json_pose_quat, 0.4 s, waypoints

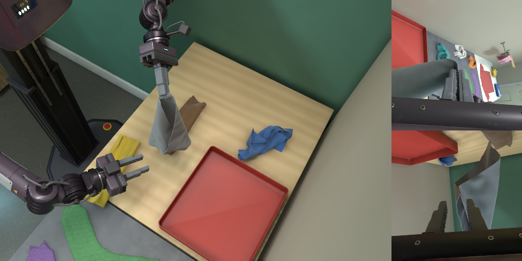R 479 -106 1002, 46 85 -27, -88 47 0, 32. L 478 34 1205, 61 -68 -41, -21 -63 75, 2. Base. Camera 817 -381 1957, -24 42 -88, 85 53 2
{"right": {"position": [0.479, -0.106, 1.002], "rotation": [0.519, -0.409, 0.684, 0.309], "gripper": 0.032}, "left": {"position": [0.478, 0.034, 1.205], "rotation": [0.427, 0.837, 0.049, 0.337], "gripper": 0.002}, "base": [0.000, 0.000, 0.000]}

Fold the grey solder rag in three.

{"right": {"position": [0.495, -0.093, 1.016], "rotation": [0.519, -0.409, 0.684, 0.308], "gripper": 0.029}, "left": {"gripper": 0.000}}
